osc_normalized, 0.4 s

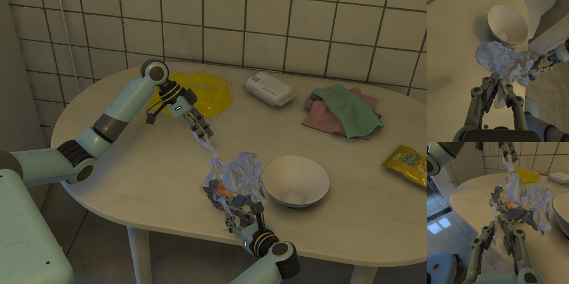R 598 44 77, 3 96 -29, 100 -4 -1, 1. L 658 256 163, 34 -56 -76, -57 -76 31, 0. Camera 15 -733 1234, 41 61 -68, 83 -55 1

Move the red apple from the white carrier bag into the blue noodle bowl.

[-0.003, -0.035, 0.002, 0.000, 0.000, 0.000, 0.98, 0.012, 0.107, -0.005, 0.000, 0.000, 0.000, 1.00]
